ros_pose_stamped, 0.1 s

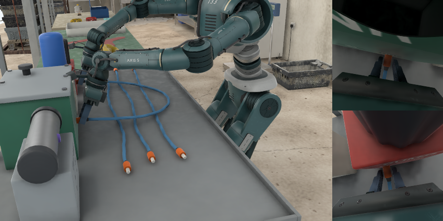R 655 -165 54, 43 0 -90, 1 -100 0, 27. L 651 275 56, 43 0 -90, 0 -100 0, 28. Base. Camera 608 1395 518, -19 -90 -38, -97 23 -4
right_pose: {position: {x: 0.6550, y: -0.1647, z: 0.0542}, orientation: {x: 0.976, y: 0.004, z: 0.219, w: 0.000}}
right_gripper: {position: 0.0270}
left_pose: {position: {x: 0.6513, y: 0.2747, z: 0.0557}, orientation: {x: 0.975, y: 0.003, z: 0.221, w: 0.001}}
left_gripper: {position: 0.0279}
base: {forward: 0.0000, left: 0.0000, turn_left: 0.000}

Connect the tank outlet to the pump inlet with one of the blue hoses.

right_pose: {position: {x: 0.6563, y: -0.1651, z: 0.0560}, orientation: {x: 0.976, y: 0.004, z: 0.217, w: 0.001}}
right_gripper: {position: 0.0421}
left_pose: {position: {x: 0.6523, y: 0.2749, z: 0.0567}, orientation: {x: 0.976, y: 0.003, z: 0.219, w: 0.001}}
left_gripper: {position: 0.0421}
base: {forward: -0.0004, left: 0.0000, turn_left: 0.000}
